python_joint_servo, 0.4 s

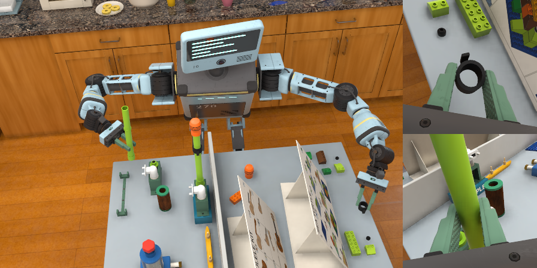R joints 150 112 -110 123 -33 46 -62, 419 -369 204, 59 78 -20, 80 -60 0, 23. L joints 128 65 -107 58 -43 48 -56, 668 541 67, 63 -37 -68, -50 -86 0, 32. Torso joints 333. Base. Camera 1679 -36 1514, -71 -2 -71, 2 100 -5
right.servo_j([2.626, 1.950, -1.923, 2.155, -0.581, 0.796, -1.086])
right.gripper.move(0.023)
left.servo_j([2.233, 1.141, -1.876, 1.007, -0.756, 0.843, -0.985])
left.gripper.move(0.032)
torso.move(0.333)
base.move(0.000, 0.000, 0.000)

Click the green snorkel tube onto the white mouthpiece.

right.servo_j([2.589, 1.937, -1.928, 2.125, -0.368, 0.812, -1.286])
right.gripper.move(0.001)
left.servo_j([2.239, 1.142, -1.876, 1.009, -0.759, 0.845, -0.981])
torso.move(0.331)
